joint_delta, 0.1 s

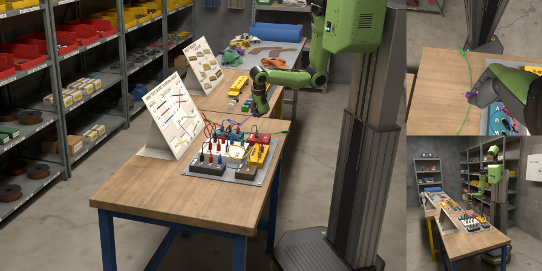R joints -10 11 111 -108 -120, 303 -298 906, 22 -66 -72, -49 56 -67, 1, tips 17 35 124, 16 58 126, 6 45 63, -10 43 55. Torso joints 878. Base. Camera 1077 1623 1676, -24 -89 -40, -97 26 1

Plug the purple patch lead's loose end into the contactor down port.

R445500610508517499t501519493i503481492r500500500 B500500500
